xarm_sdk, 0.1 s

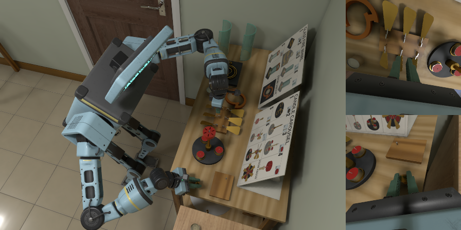R 549 -212 31, 68 40 -62, 51 -86 0, 17. L 528 166 104, 4 0 -100, 7 -100 0, 15. Base. Camera 706 -661 1311, -26 49 -83, 92 37 -7
right.set_servo_cartesian([548.5, -212.0, 31.3, 180.0, -51.6, 30.5])
right.set_gripper_position(135)
left.set_servo_cartesian([528.5, 166.4, 104.0, 179.9, -2.6, 4.1])
left.set_gripper_position(117)
base.move(0.0, 0.0, 0.0)

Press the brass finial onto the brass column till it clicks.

right.set_servo_cartesian([548.5, -212.1, 31.5, 179.9, -51.6, 30.4])
right.set_gripper_position(0)
left.set_servo_cartesian([528.4, 166.7, 104.0, 179.9, -2.6, 4.1])
